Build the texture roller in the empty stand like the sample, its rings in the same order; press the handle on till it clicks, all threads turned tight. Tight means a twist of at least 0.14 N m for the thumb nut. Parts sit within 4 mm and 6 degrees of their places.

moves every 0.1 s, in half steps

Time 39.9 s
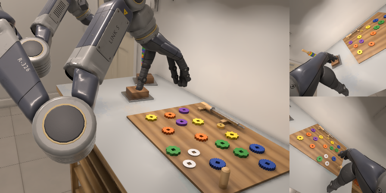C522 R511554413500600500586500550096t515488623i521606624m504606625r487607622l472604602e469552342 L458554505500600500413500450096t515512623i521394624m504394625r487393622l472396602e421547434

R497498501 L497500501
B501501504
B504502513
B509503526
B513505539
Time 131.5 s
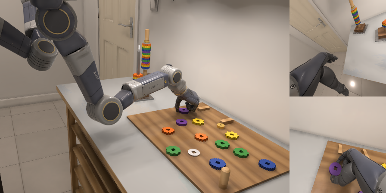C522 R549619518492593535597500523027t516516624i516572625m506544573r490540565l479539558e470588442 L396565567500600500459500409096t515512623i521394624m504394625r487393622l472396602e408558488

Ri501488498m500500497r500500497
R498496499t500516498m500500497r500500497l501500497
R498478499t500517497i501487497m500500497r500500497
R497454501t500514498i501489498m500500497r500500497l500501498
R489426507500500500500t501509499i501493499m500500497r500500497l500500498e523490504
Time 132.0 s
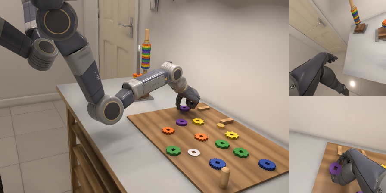C522 R549614518492593535597500523025t515518624i515572625m506544568r490540560l479539554e471588442 L396565567500600500459500409096t515512623i521394624m504394625r487393622l472396602e408558488

R476408516t501507499i501494499m500500497r500501498l500501498e530484509
R465404528500498500500t501508499i501493499
R451408538500496500500t501509499i501491499m500501498l500501499
R445414544500494500500t500511499i501489498m500501498r499501499l500501499
R443418548500494500500t501512498i502488497
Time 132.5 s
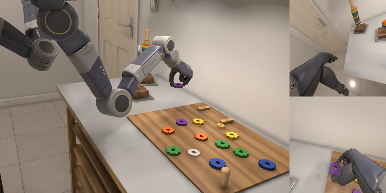C522 R539590527491593535597500525026t515518624i515572626m506545564r490541558l479541552e478583448 L396565567500600500459500409096t515512623i521394624m504394625r487393622l472396602e408558488

R442418547500496500500t501514498i502487497r500501499l500501499
R442418547500496500500t501516497i502486497m500500499r500501499
R441418548500494500500
R441418548r500501499e532456552
R441420548499496502500t501513498i501488497r500501499
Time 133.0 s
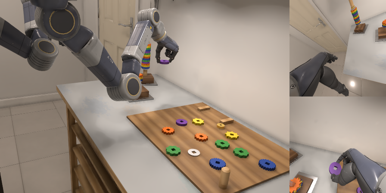C522 R523567540490593534596500529025t515518624i516572625m506545563r490542557l478542551e485574460 L396565567500600500459500409096t515512623i521394624m504394625r487393622l472396602e408558488

R438426549499494502500t501514498i501486497
R432438555500494500500t501513498i501487497
R427452559500494500500t501511498i501489498
R429468556t501507499i501494499
R438484549502496501500m500500501
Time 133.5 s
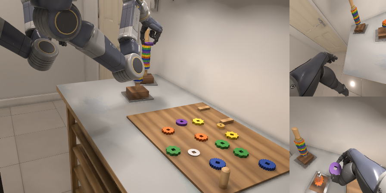C522 R505552556488594533594500533026t515518624i515572625m506545563r490543556l478542551e486562477 L396565567500600500459500409096t515512623i521394624m504394625r487393622l472396602e408558488

R450496540t500507499r500500501l500500501e487486525
R462500529501498498500m500500502
R475502518501498498500r500500501
R484502511
hold
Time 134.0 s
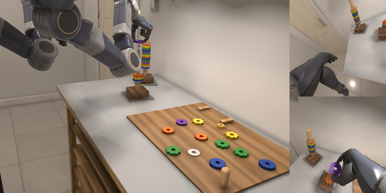C522 R495552564487593533594500535026t515518624i515573625m506545565r490543557l478542552e483560482 L396565567500600500459500409096t515512623i521394624m504394625r487393622l472396602e408558488

hold
hold
hold
hold
R498514496502500501500
R498532496
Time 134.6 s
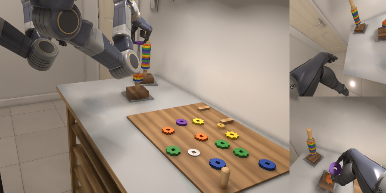C522 R495555564487593534593500535026t515518624i515573625m506545565r490543557l478542552e482561481 L396565567500600500459500409096t515512623i521394624m504394625r487393622l472396602e408558488

R498542496502500501500
R497548498
R497550498
R498550499
R498564499t501508499i501492499l501499501
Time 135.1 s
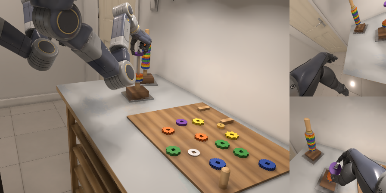C522 R495569564486593535593500536026t515518624i515573625m506545565r490543557l478542552e479570475 L396565567500600500459500409096t515512623i521394624m504394625r487393622l472396602e408558488

R498578499t501509499i501491499l501500500
R497576498t501508499i500492499m500500499e486532466
R498568496t501507500i500493499
R499554497t501507499
R498540499t500505499i501495499m500500501
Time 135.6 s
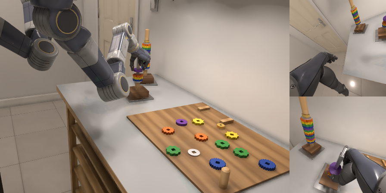C522 R495588563486593535593501536026t516518625i515573625m506545564r490543557l479542552e474578467 L396565567500600500459500409096t515512623i521394624m504394625r487393622l472396602e408558488

R498524499t500502500i500498500
R498514499t500499500i500501500m500500501
Rt500498500i500502500m500500499
R497500498t500497500i500503500m500500499
Rt500496500i500504500
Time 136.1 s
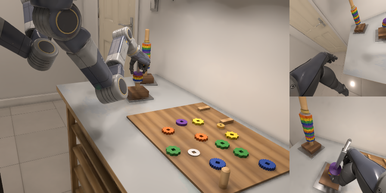C522 R495591563486593535593501535031t515515625i515576626m506545564r490543557l479542552e473580466 L396565567500600500459500409096t515512623i521394624m504394625r487393622l472396602e408558488

Rt500496500i500507500m500499504r500500502l500500502
Rm500500506r500497504l500500503
Rm500500506r500497504l500498505
Rm500500506r500499502l500499503
Rr500500502
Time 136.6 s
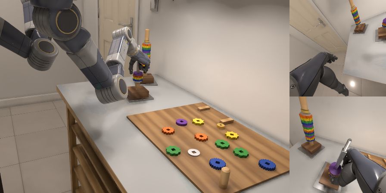C522 R495591563486593535593501536037t515511625i515582626m506544573r490540562l478540557e473580466 L396565567500600500459500409096t515512623i521394624m504394625r487393622l472396602e408558488

R500498496t499498500i500502500r500500502l500500502
R506494478r500500502
R514492457t500499500r500500502
R526492434500502500500r500500502
R539492416500504500500r500500502l500499501
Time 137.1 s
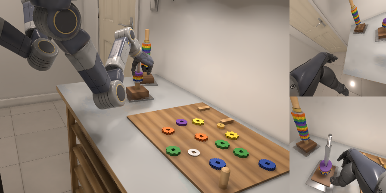C522 R500590552487593535594500534039t515510625i515584626m506544574r490540565l478540558e472583460 L396565567500600500459500409096t515512623i521394624m504394625r487393622l472396602e408558488

R547500409500506500500
R553510411500510500500l501499501e485524444
R558516411498512499500
R559518414498514499500
R560518415500514500500
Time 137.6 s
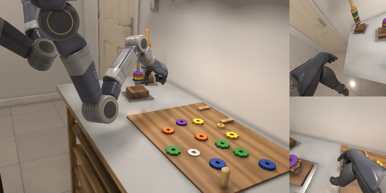C522 R514593530490593536597500526039t515510625i515584626m506544574r490540566l479539560e466589445 L396565567500600500459500409096t515512623i521394624m504394625r487393622l472396602e408558488

R560518415500514500500
R560518415498514499500
R559518414498514499500
R559518414500514500500
R559518414500514500500
